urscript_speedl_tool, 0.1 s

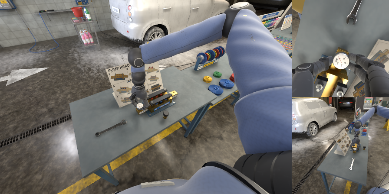R -41 613 499, 0 100 0, -77 0 64, 40, tips 0 -31 176, 15 31 178, -15 31 178. Base. Head -15 46. Camera 694, 0 72 69, 100 0 0

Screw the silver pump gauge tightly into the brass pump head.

speedl(in_tool([0.000, 0.000, 0.000, 0.00, 0.01, 1.07]), a=5)
rq_move(214)
set_thumb([0.000, 0.000, 0.000])
set_index([0.000, 0.000, 0.000])
set_middle([0.000, 0.000, 0.000])
set_base([0.000, 0.000, 0.00])
set_head([0.00, 0.00])
